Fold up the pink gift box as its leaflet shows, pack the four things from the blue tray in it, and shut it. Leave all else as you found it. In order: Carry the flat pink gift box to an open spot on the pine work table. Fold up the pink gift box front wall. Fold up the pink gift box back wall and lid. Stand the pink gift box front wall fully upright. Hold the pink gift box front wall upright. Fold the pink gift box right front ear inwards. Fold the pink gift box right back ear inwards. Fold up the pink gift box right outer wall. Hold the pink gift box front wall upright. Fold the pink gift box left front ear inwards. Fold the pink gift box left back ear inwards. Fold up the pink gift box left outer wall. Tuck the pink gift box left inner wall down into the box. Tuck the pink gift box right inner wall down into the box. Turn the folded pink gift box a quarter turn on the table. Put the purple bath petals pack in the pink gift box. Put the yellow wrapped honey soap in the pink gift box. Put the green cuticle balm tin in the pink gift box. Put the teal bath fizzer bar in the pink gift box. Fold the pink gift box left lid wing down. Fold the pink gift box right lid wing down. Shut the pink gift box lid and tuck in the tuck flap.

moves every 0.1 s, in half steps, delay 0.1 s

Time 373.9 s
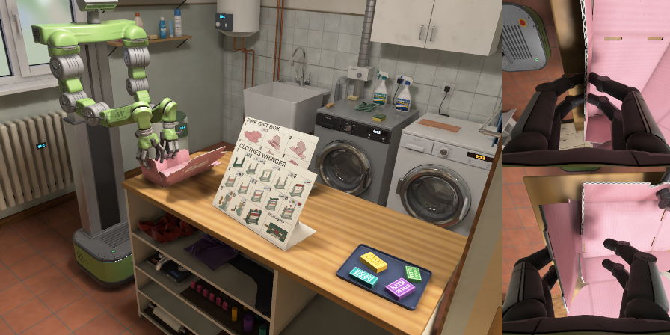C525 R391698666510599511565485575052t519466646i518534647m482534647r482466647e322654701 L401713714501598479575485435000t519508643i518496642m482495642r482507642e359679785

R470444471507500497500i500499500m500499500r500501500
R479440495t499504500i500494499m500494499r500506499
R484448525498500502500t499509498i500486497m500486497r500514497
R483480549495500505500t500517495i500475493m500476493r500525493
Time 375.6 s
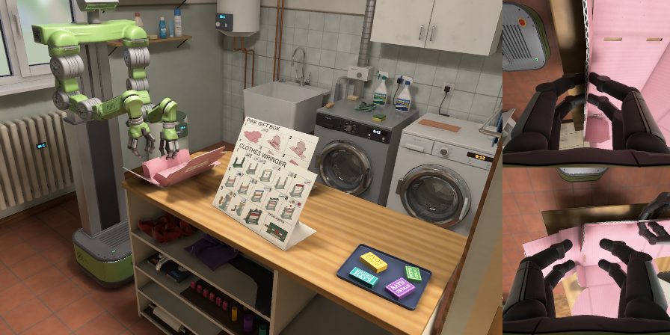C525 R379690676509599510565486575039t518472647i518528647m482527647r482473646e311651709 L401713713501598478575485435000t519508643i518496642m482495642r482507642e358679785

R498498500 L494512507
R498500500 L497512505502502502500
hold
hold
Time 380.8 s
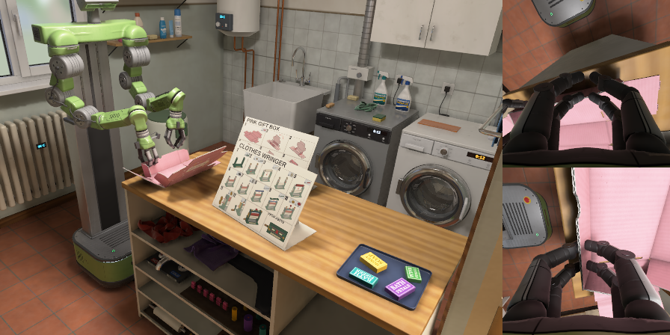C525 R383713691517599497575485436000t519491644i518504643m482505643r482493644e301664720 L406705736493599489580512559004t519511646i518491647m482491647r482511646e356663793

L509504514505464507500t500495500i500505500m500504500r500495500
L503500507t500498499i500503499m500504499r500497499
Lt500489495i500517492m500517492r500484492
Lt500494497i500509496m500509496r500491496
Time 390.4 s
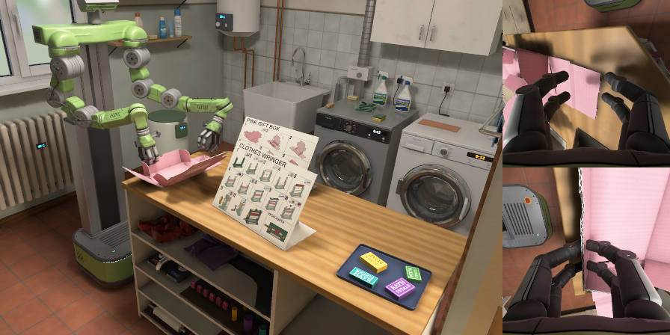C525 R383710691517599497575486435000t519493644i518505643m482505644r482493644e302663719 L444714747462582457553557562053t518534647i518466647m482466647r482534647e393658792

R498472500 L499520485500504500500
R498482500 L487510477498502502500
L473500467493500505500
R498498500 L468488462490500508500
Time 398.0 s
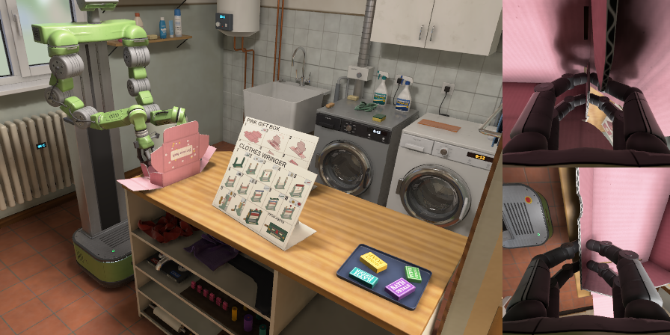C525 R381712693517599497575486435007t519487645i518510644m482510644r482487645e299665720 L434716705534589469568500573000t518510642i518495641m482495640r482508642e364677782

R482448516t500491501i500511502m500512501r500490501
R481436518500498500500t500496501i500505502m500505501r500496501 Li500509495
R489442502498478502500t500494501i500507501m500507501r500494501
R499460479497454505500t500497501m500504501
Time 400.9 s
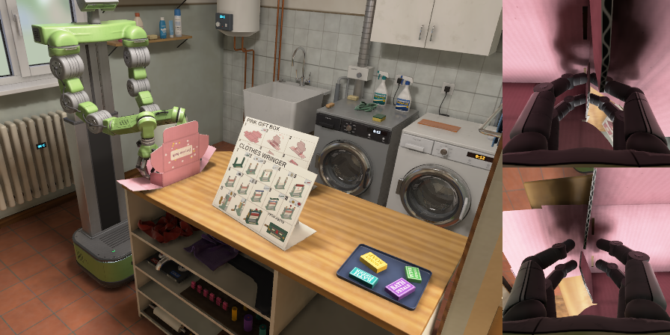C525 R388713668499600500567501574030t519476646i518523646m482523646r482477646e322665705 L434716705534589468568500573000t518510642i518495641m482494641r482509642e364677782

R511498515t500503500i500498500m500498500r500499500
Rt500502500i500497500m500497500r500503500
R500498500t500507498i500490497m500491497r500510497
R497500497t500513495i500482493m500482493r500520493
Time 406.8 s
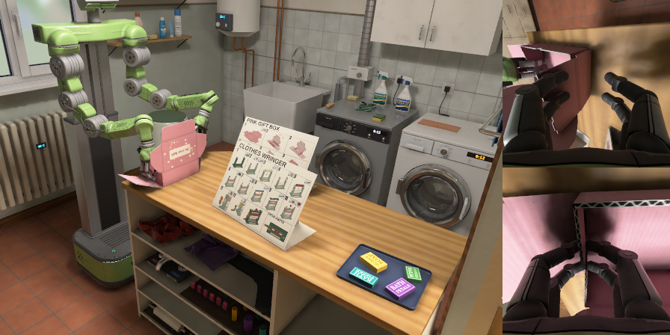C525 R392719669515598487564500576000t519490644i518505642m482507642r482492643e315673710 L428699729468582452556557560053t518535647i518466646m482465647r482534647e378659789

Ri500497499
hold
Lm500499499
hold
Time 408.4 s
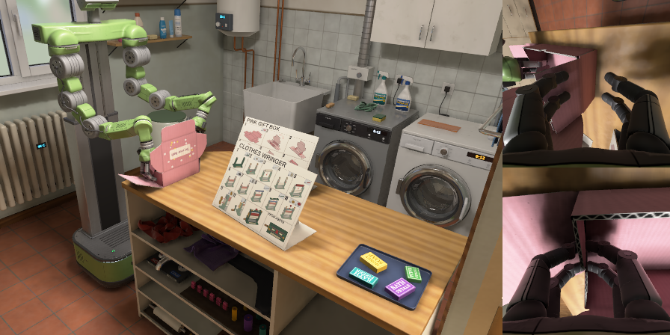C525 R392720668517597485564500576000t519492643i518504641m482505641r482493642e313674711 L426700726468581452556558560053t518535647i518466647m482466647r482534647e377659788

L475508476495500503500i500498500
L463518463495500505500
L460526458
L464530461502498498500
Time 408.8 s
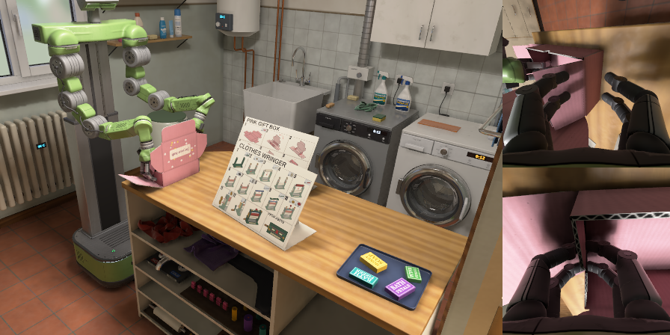C525 R392720668517597485564500576000t519492643i518504641m482505641r482493642e313674711 L422702721466579450554560558051t518535647i518468646m482466647r482534647e375661787

L471532467513498489500i500495501e478522489
Re500500500 L477532474523498481500i500494501e477522484
L483528484528496476500i500495501e479516485
L488526489528496476500t500499500i500501501m500501500r500499500e481506485
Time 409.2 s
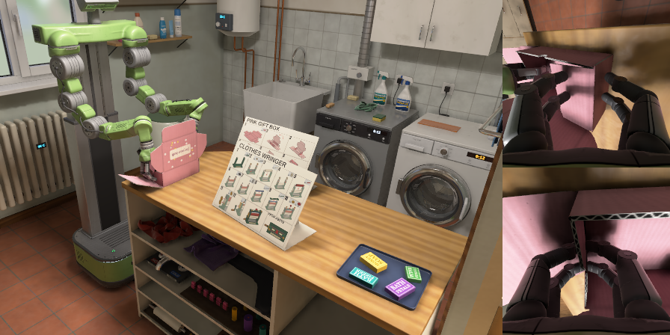C525 R392720668517597485564500576000t519492643i518504641m482505641r482493642e313674711 L417708715473587458558549565056t518535647i518463646m482466647r482534647e370665785

L491534494528496478500
L495536497528498478500i500501500
L498534500528498478500t500494499i500508499m500510498r500491499
L498528500525498479500r500491498
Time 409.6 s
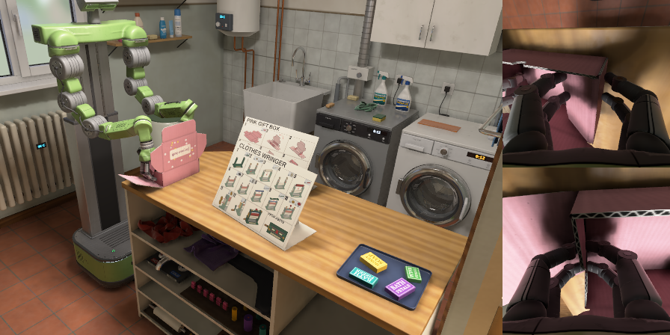C525 R392720668517597485564500576000t519492642i518504641m482505641r482493642e313674711 L416715714489596476563526573055t518534647i518463647m482466647r482534647e367666781

L500520502520498482500t500494499i500509498m500510498r500491498
L502516502513498487500t500495499i500507499m500507499r500492499
L502514502508498492500t500493499i500507499m500508499r500491499
L503510505t500493499i500508499m500509499r500490499
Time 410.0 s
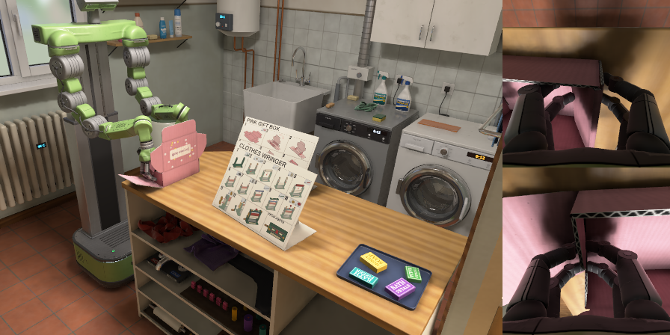C525 R392720668517597485564500576000t519492642i518504641m482505641r482493642e313674711 L416719715500599489564508577037t518526645i518473645m482476645r482525645e366667780

L503508505500500502500t500493499i500509498m500510498r500489498
L505508505494502507500t500492499i500509498m500511498r500488497
L505504507487502511500t500492498i500509498m500511497r500487497
L505502507482502514500t500491498i500509498m500512497r500487497
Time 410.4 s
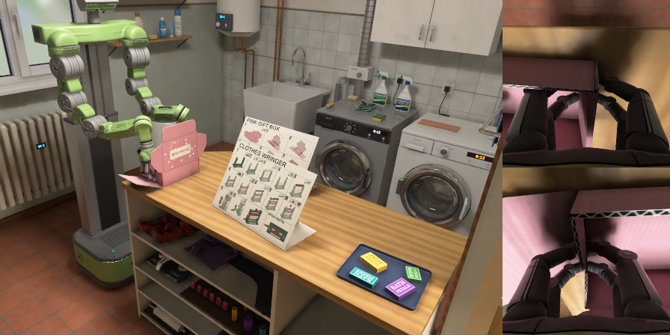C525 R392720668517597485564500576000t519492642i518504641m482505641r482493642e313674711 L417720716500599488564509576022t518520645i518482644m482483644r482519644e366667780

L505500505482502514500t500492498i500509498m500512496r500487496
L505498505482502514500t500492498i500508497m500512496r500487496
L503496505483502513500t500492498i500508498m500511496r500486496
L503494505488500509500t500492498i500509497m500513495r500486495
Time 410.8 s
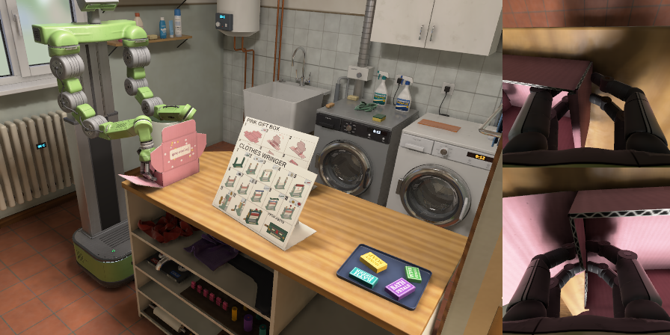C525 R392720668517597485564500576000t519492642i518504641m482505641r482493642e313674711 L418720718489596476563526573007t518512643i518489642m482490643r482511643e368668784

L502496502t500492497i500511495m500516493r500485494
L500498500498500502500t500492497i500513494m500518491r500485494
Lt500491496i500515493m500520490r500485493
L500500500502500498500i500516493r500483493
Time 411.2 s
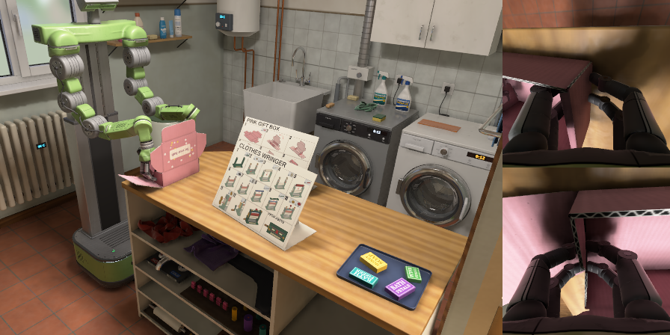C525 R392720668517597485564500576000t519492642i518504641m482505641r482493642e313674711 L419720718486595472562530572006t518510644i518489643m482489644r482510643e368668784

L498502500508500494500t500490496i500517492m500522489r500482492
R500510502 L498504498512500491500t500489495i500518491m500523488r500481491
R501510504 L497506497515500489500t500488494i500519490m500524487r500480490
R501508504t500518490i500475484m500473483r500528483 L496508499512500491500t500487494i500519490m500524486r500478489
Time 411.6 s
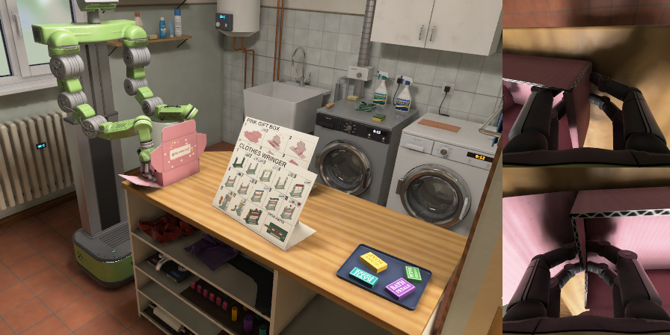C525 R392720668517597485564500576000t519492642i518504641m482505641r482493642e314674711 L419720718491597478563523574005t518510644i518490643m482490644r482510643e367668783

R503506507t500516492i500478486m500476485r500525485 L498508500t500487493i500520489m500525485r500477488
R503506507t500509496i500487493m500486493r500515493 Lt500486493i500521489m500525485r500476487
R505504507t500501499i500498499m500498499r500502499 Lt500485492m500526484r500475486
R505502507t500500499i500501500m500501500r500500499 Lt500484492i500522488m500527484r500474486
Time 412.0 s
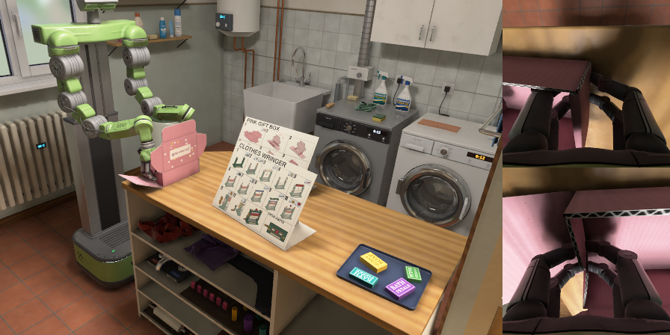C525 R392720669517597485564500576000t519491643i518504641m482506642r482492642e314673711 L419720718495598482564517575004t518510644i518490642m482491643r482510643e367668782

R505502507t500499500i500501500r500500499 Lt500484491i500523487m500528483r500473485
R503500507t500501500r500501500 Lt500483491i500524486m500529482r500472484
R503496505t500500499m500500499r500501500 Lt500482490i500525485m500530481r500471483
R503480505t500497500i500503500m500503500r500498500 Li500526485m500531480r500470482
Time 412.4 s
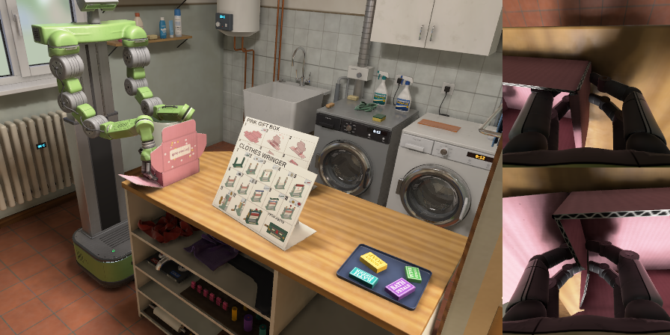C525 R393720670517598486564500576001t519489643i518506642m482507642r482490642e314673711 L419720718495598482564517575004t518510643i518490642m482491643r482510643e367668782

R502452502 Lt500481489i500527484m500532479r500469481
R500428502t500498500 Lt500480489i500528483m500533478r500468480
R500414500i500501500
R512418511507498495500t500495503i500507504m500507504r500494503 Lt500479487i500530481m500534476r500467478
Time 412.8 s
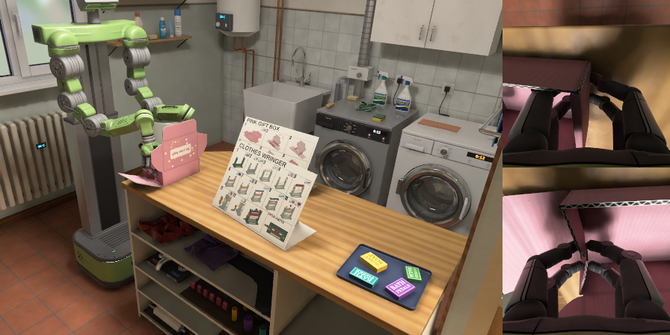C525 R393711671517597486564500576007t519486643i518509642m482510642r482488643e315671711 L419720718495598482564517575004t518510643i518490642m482491643r482510643e367668782

R534432530523494489500t500499502i500502503m500501503r500500502 Lt500478487i500531480m500535475r500466477
R553454547539490482500t500508498i500489496m500489496r500512496
R565472558550488477500t500498501i500504502m500502502r500497502
R568484561551488475500t500500502i500504503m500503503r500498503
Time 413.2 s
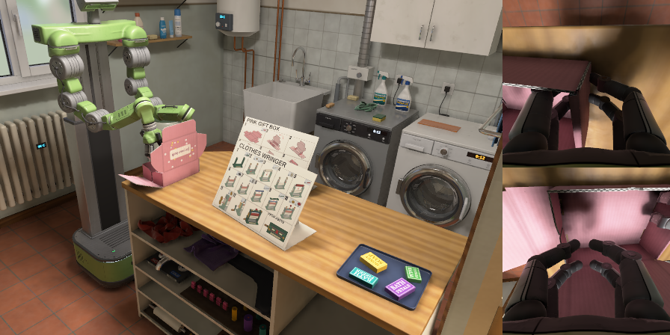C525 R402697678526596505560480578002t519488644i518506642m482507643r482492643e321663707 L419721718495598482564517575003t518509643i518490642m482491643r482509643e367668782

R568492563547490474500t500501501i500499501m500499501r500501501
R564502560539492474500t500499501i500501501m500501501r500499501
R561510557530494474500t500503501i500499501m500499501r500502501
R557516556525496473500t500506498i500493497m500492497r500508497
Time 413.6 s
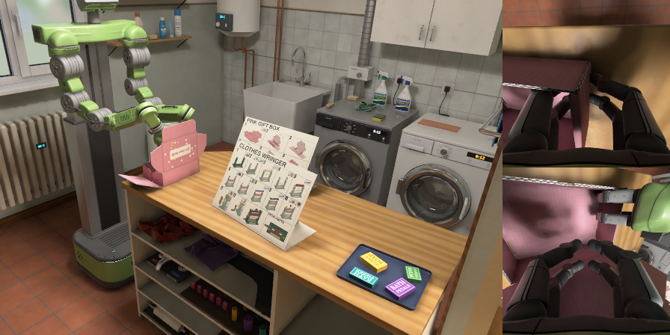C525 R416695692541584535548447570008t519486646i518510645m482511646r482488646e325663704 L419721718495598482564517575003t518509643i518490642m482491643r482509643e367668782

R557518556523498472500t500501500i500500501m500499500r500501500
R555520556517500477500t500503501i500498501m500497501r500503501
R550516552509500488500i500499502
R535512543503500495500t500504501i500496501m500497501r500503501
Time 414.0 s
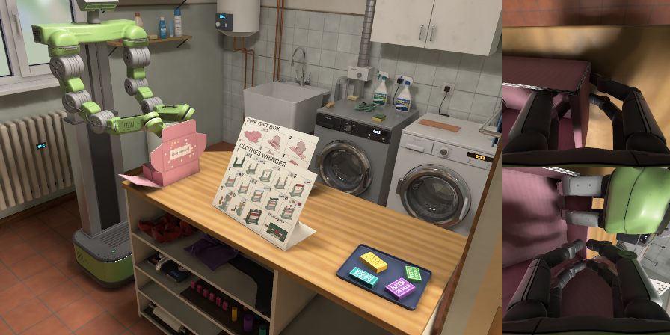C525 R428698704552571547537431562002t519490647i518508646m482508646r482491646e327665707 L419721718495598482564517575003t518509643i518490642m482491643r482509643e367668782

R517504522t500504499i500497499m500497499r500503499
R503502507t500515493i500481490m500479490r500520490
Rt499526484i500466476m500464476r500536476
Rt499521487i500470481m500469480r500531480
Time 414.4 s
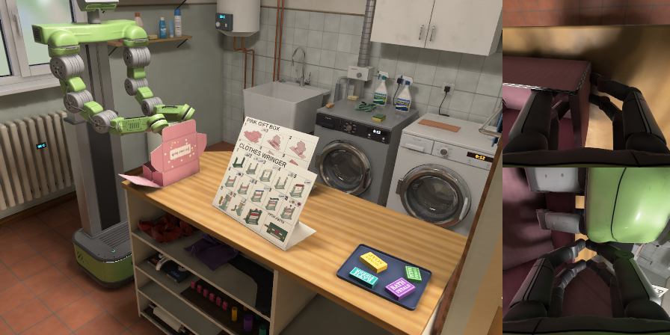C525 R431699708553570548537430562000t519494646i518505646m482505646r482494646e328665707 L419721718495598482564517575003t518509643i518490642m482491643r482509643e367668782

Rt500513493i500480489m500480488r500521488
R500502500t500505497i500490495m500490495r500511495
R502512500t500500499i500498499m500498498r500503498
R502522502500498498500t500500499r500502498 L498506500500500500500t500479488m500536474r500467479
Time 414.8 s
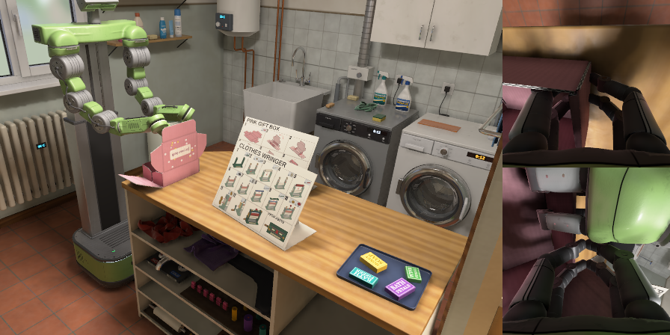C525 R431700708553570548537430562000t519494646i518505646m482505646r482494646e327666707 L419721718495598482564517575003t518509643i518490642m482491643r482509643e367668782

R500526500i500498499m500497498 L498506498
R498528498500500500500
R497534497t500508495i500482490m500483490r500517490
R496538499t500516489i500466477m500468477r500532478 L498506498
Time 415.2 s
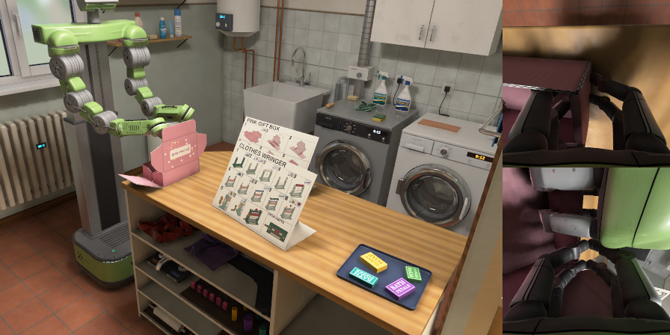C525 R432704708554569548535430562000t519500642i518509647m482506645r482495644e328666707 L419721718495598482564517575003t518510643i518490642m482491643r482510643e367668782

R496536499t500521485i500457466m500459467r500539469
R496532501i500456466r500537472
Rt500486507i500500501m500502501r500491504
Rt500490507i500496500m500498501r500495505
Lt500480489i500528483m500533477r500469481
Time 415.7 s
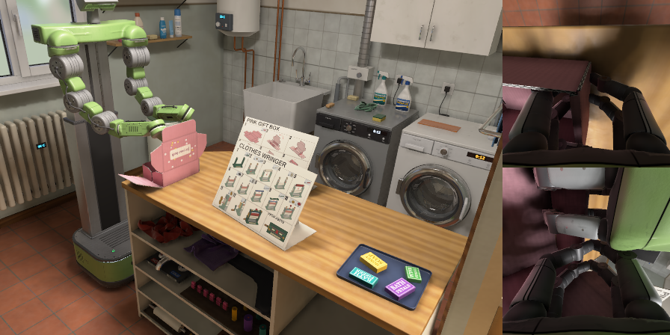C525 R432705707554569548535430562000t519504639i518512648m482509647r482499642e327667707 L419721718495598482564517575003t518510643i518491642m482491643r482510643e367668782

R495532503i500492498 Lt500486493i500521489m500527483r500475487
R496534501t500491505i500488495m500489495r500498501 L498508498t500490496i500516493m500522488r500480491
R496534501t500500501i500473486m500474486r500511494 L498510498t500492497i500512495m500519490r500484493
Rt500506497i500463478m500465478r500520487 Lt500493497i500510496m500517491r500486494
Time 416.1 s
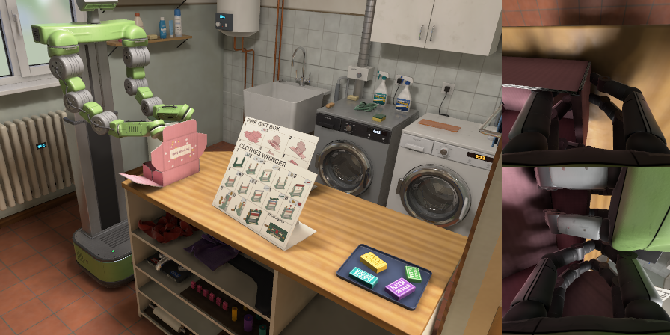C525 R432705707554569548535429562000t519506639i518513648m482511648r482501642e327667707 L419720718495598482564517575004t518510644i518490643m482491643r482510643e367668782

Rt500503499i500467482m500469482r500516491 L498508498t500495498i500508496m500515492r500488495
Rt500501501i500470484m500472485r500513493 Lt500496498i500507497m500514493r500489496
Rt500499502i500472486m500474487r500511495 L498506498t500496499i500506498m500513494r500490497
Rt500498502i500473487m500475488r500510496 Lt500496499
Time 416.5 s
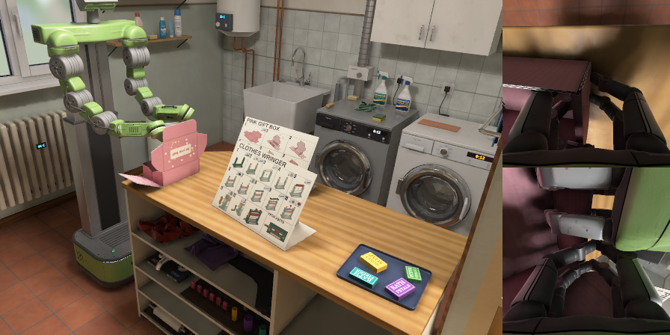C525 R432706707554569548535429561000t519507639i518513648m482510648r482502641e327667707 L419721718495598482564517575005t518511644i518490643m482491644r482511643e367668782

R497516505i500474487m500476488r500509496 L498504498t500497499i500505498m500512494r500491497
R497500505t500497502i500475488m500476488r500508496 Li500504498m500510495r500492497
R497486505t500495504i500479491m500481491r500505498 L498502498t500499499i500502499m500504498r500497499
R496474501t500491505i500490495m500491495r500497501 Lt500501500i500499500m500499500r500501500
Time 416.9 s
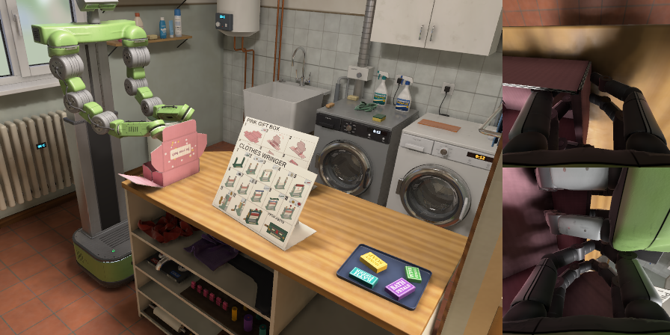C525 R431705707553570548536430562000t518504640i518511648m482509648r482500643e327667707 L419721718495598482564517575006t518511644i518489643m482490644r482511643e367668782

R486470489t500486506i500501499m500502499r500489504 L498500500t500502500i500499500
R477478476t500489505i500500499m500501499r500491504 L496498501t500501500
R470486469t500489503i500505499m500506500r500491502 Lt500501500i500499500m500499500r500501500
R472488469 L498496502t500503500i500497500m500497500r500504500
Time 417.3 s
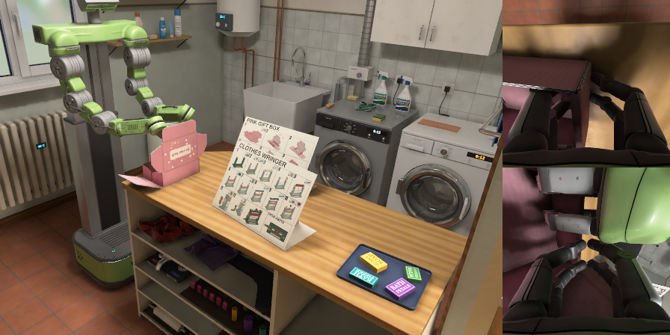C525 R429700704553570548536430562003t518491646i518510647m482510647r482491646e325666706 L419720717495598482564517575010t518513644i518488644m482488644r482513644e367668782

R482492481t500496500r500496500 Lt500504500i500497500m500496500r500505500
Li500497500m500495500
R498500500 Lt500504502i500495502m500494502r500504502
Lt500504502i500495502m500495502r500504502
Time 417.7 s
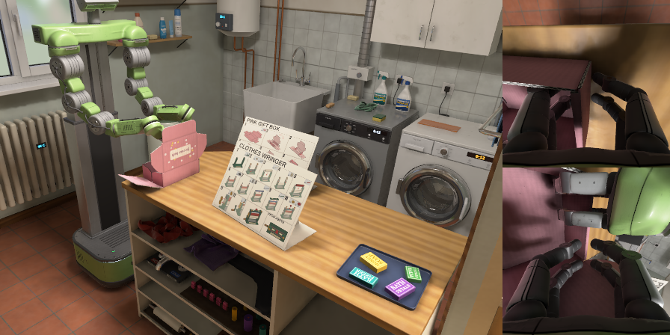C525 R426699700553570548536430562013t518486646i518515647m482514647r482486647e324666705 L419720717495598482564517575017t518517644i518484644m482484644r482517644e367667782

Lt500504502i500495502m500496502r500504502
Lt500503501m500497501
Li500497501
hold
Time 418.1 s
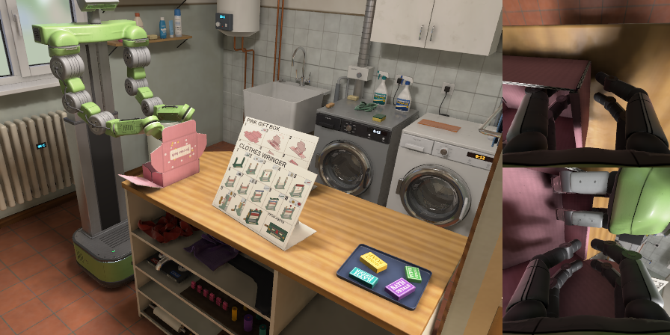C525 R426699700553570548536430562013t518486646i518515647m482514647r482486647e324666705 L419720717495598482564517575028t518522646i518478646m482478647r482521646e367667782

L498500502m500499500r500501500
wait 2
L498498502
R487494493497500503500t500499500i500501500m500502500r500498500
R468486476494500509500
R446476457490502518500t500497500i500503500m500503500r500497500 L498486500502500498500
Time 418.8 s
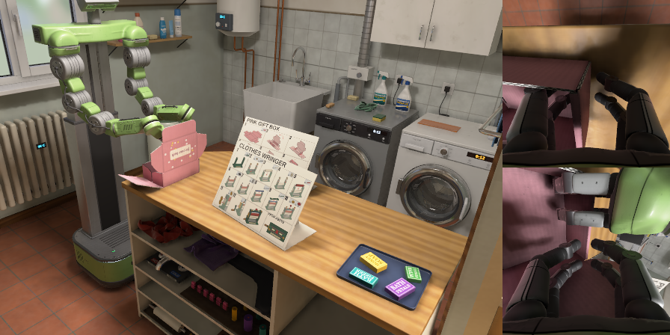C525 R423698698551572546538432563014t518485646i518515647m482515647r482485647e324666705 L419720717495598482564517575029t518522646i518478646m482478647r482522646e367668782

R426468438486502526500 L501458496506498499500
R412464427483502531500t500496500i500504500m500504500r500496500 L506432493510498500500
R405464421482502533500 L506418491512498501500
R404468419483502531500t500496500i500504500m500505500r500495500 L506424491512498501500t500499500i500502500m500502500r500499500
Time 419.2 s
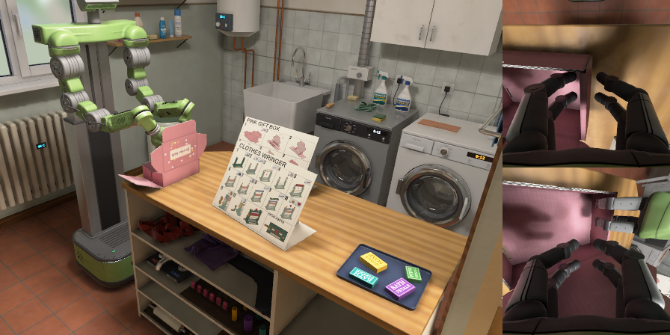C525 R406692684537585537551448569022t518481646i518519647m482519647r482481647e321660701 L420708716495599488563512577029t518522646i518478646m482478647r482522646e370661778

R404480419486500524500t500497500i500504500 L506444491511498498500t500495499i500507498m500508498r500493498
R407496421493500515500t500496500i500505500m500504500r500496500 L506466493509498498500t500496500i500504500m500504500r500496500
R412512427499500504500t500496500m500503500r500497500 L504482493507500497500t500493498i500510497m500510497r500490497
R417522430503500497500t500496500i500504500m500504500r500496500 L504494491t500500501i500499501m500499501r500501501
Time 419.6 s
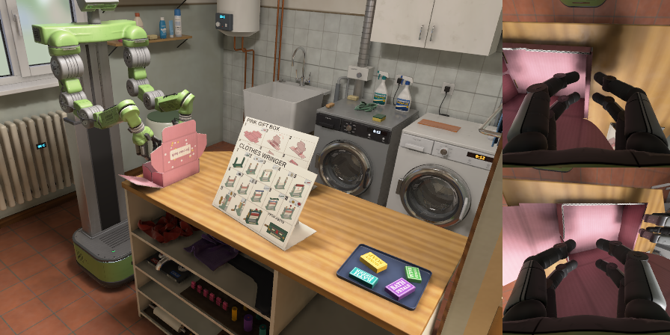C525 R387691667528591531556458571032t518476646i518524647m482524647r482476647e315656697 L421700715496600494562507578017t518517646i518484645m482484646r482517645e373655774

R419528432504498493500t500496500i500504500m500504500r500496500e462518477 L504500491502500498500t500500501i500500501m500501500r500500501
R421530433504498493500t500496500i500504500m500505500r500495500 L504500491503500497500t500492497i500511496m500511496r500489496
R420530435506500493500t500496500i500504500m500504500r500496500 L504500491503500497500t500499500i500500501m500500501r500501501
R422528435506500493500t500496500i500504500m500504500r500496500 L504498491503500497500t500497501i500502502m500501502r500499502
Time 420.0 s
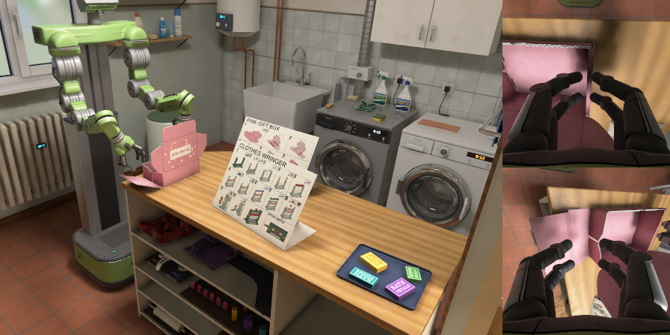C525 R373696654532588534553453570040t518472647i518528647m482528647r482472647e309659694 L422700713498600496563504578007t518512645i518489644m482490644r482511644e374655772

R422528435504500491500t500496500i500504500m500504500r500496500 L504498491505500497500i500499503m500499503r500501503
R427526440504500491500t500496500i500504500m500504500r500496500 L504500493t500497501i500504501m500503501r500497501
R438522449504500493500i500504500m500503500 L504506493503500497500t500495500i500506500m500505500r500495500
R457516466m500502500r500498500 L503514497t500495500i500506500m500506500r500494500
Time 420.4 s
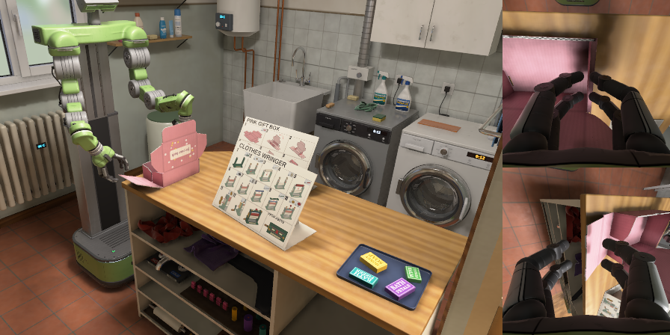C525 R357702640539584539550446568051t518466646i518533647m482533647r482467647e301660686 L424701710500600500563501578004t518510647i518490647m482490647r482511647e375654769

R479506485i500501500 L502518498t500495500i500506500m500506500r500494500
L502522502t500497499i500505498m500504498r500496498
L501522504t500488494i500518491m500517491r500483491
L499528504t500478487i500533478m500532479r500468480
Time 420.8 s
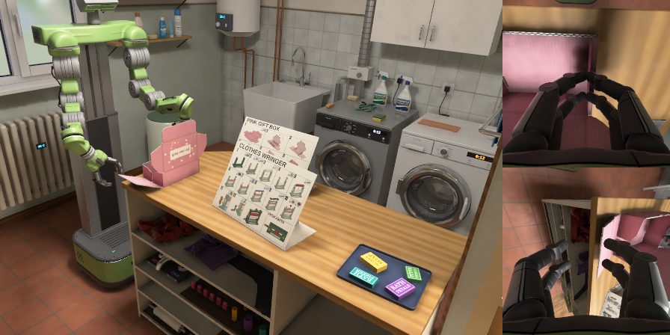C525 R354703638539584538550446568052t518466646i518534647m482534647r482466647e301660685 L424703710501600500563500578000t519505645i518494647m482495646r482506646e375655768

R502500500500500500500 L497536503t500470480i500544464m500542466r500458467
L496538501
Li500543465
L494530501t499473483r500461470
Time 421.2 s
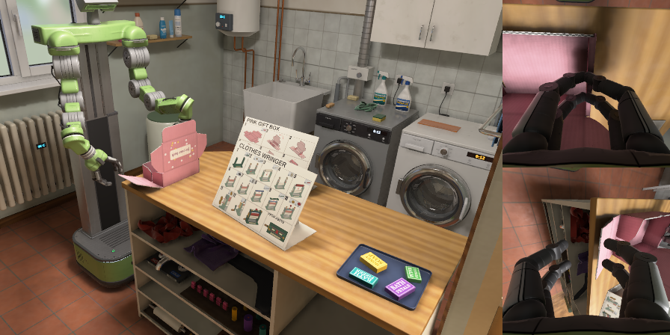C525 R354703638539584538549446568052t518466646i518534647m482534647r482466647e301660684 L425704710501600500563499578000t519502643i518494647m482495646r482504644e376655768

L494518501
L494506501
L496494501r500461469
L491480496
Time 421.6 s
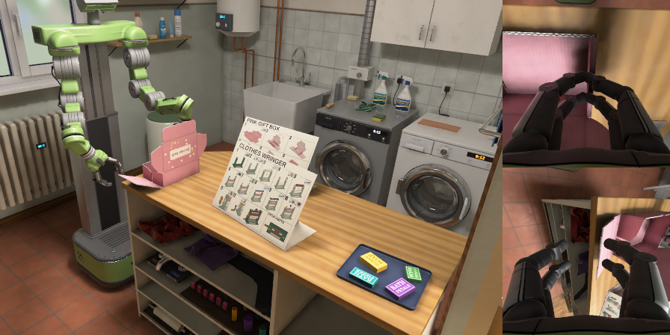C525 R354704637539584539550446568052t518466646i518534647m482534647r482466647e301660684 L424704710500600500563500578000t518503644i518494647m482495646r482504645e375655768

L478470487
L459478474t500473481
L441504464
L442538464
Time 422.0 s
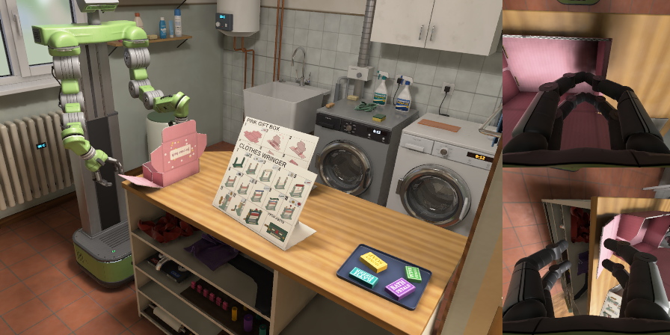C525 R354703638539584538550446568052t518466646i518534647m482534647r482466647e301660684 L417701704501600500563500578000t518503644i518494647m482495646r482504645e372653766

L466572480
R500512500498500502500 L489586493t500475483i500541468m500540470r500463472
R497534497492500506500 L500580502t500481488i500534477m500532478r500471480
R496552499488502509500 L501560504t500487492i500525484m500524485r500479487
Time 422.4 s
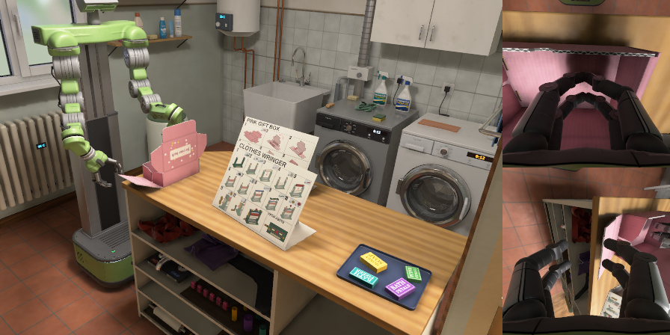C525 R354705637538584538550447568052t518466646i518534647m482534647r482466647e301660684 L412715701500600500563500578000t518503644i518494647m482495646r482504645e370658766

R502554509488502509500 L499540504t500494496i500516491m500514492r500488493
R510536521492500506500 L499524504t500501499i500505497m500504497r500498498
R520506529500500498500 L499510504t500502500i500502499m500501499r500500499
R525480532508500492500
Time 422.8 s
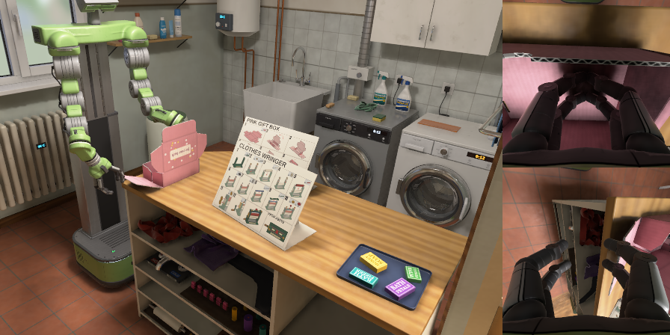C525 R355714639534588532553453571051t518466646i518533646m482533647r482466647e301667689 L412722701500600500563500578000t518507645i518495645m482494645r482507645e370662766

R529466535515498489500i500502500m500502500e504496501 Lt500495498i500507497m500508497r500492497e500502500
R530462538515498489500 Lt500482491i500524486m500525485r500475486
R532462540510500492500i500503500m500503500 Lt500472482i500537471m500538471r500462471
R533464542505500497500m500503500 Lt500470480i500539468m500540468r500461469
